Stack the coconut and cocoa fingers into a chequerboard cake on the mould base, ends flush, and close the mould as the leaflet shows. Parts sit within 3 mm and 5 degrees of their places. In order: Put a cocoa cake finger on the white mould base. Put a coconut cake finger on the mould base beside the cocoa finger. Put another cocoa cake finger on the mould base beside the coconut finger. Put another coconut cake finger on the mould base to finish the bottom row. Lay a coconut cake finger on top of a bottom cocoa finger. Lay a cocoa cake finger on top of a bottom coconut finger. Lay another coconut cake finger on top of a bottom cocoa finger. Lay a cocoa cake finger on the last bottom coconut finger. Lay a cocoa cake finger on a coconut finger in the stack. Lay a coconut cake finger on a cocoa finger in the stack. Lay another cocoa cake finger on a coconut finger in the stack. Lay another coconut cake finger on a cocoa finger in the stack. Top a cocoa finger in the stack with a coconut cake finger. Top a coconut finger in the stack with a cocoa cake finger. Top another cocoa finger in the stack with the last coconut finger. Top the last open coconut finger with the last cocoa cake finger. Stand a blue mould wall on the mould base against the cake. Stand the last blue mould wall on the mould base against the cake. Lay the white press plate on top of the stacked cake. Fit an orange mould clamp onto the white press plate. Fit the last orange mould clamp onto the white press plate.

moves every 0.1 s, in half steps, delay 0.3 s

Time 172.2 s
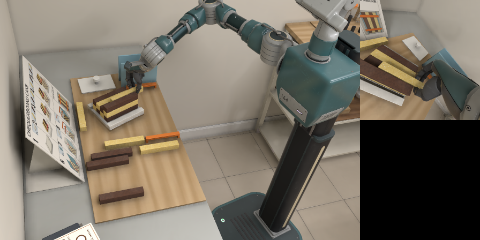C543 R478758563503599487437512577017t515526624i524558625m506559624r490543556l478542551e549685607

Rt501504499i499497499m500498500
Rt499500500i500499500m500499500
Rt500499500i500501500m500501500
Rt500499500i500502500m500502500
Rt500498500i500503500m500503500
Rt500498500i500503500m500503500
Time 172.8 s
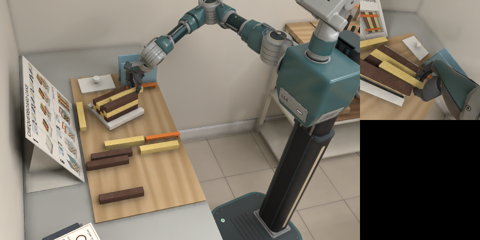C543 R478758563503599487437512577019t515525624i524559626m506559625r490543556l478542551e549685606

Rt500492500i500512500m500511500r500498504l501498502
Rt500492500i500513500m500512501l501497503
Rt500495500r500498507l500498505
Rt500501500l500499504
Rt500503500
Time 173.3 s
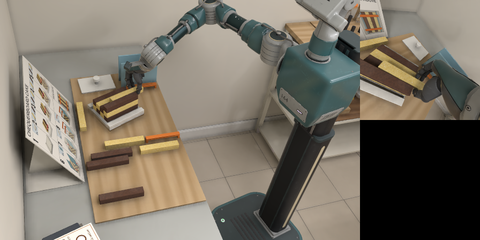C543 R478758563503599487437512577033t515520624i524567626m506567625r490542558l478541552e549685607

Rm500501500r500500502l501500502
Rr500500502
Rl500500502
R512496506504500502500r500500502l500500502
R527494518509500505500
R542492528516498508500
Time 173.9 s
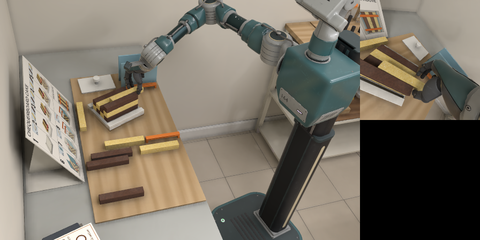C543 R478758563503599487437512577040t515519624i524574626m506574625r490541565l479539558e549685607

R550492535523496512500
R536494539527496514500
R504502545525496513500
R481504533520498510500
R476502508
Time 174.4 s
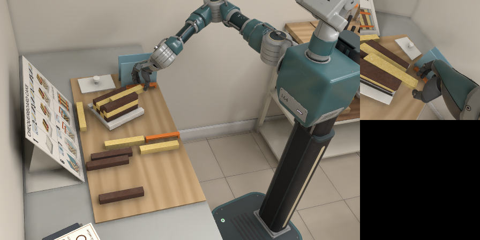C543 R486757570497600500435498576040t515519624i524574626m506574625r490541566l479539559e555685610

R481500488
R485498486
R488496485
R489496486
R488498485
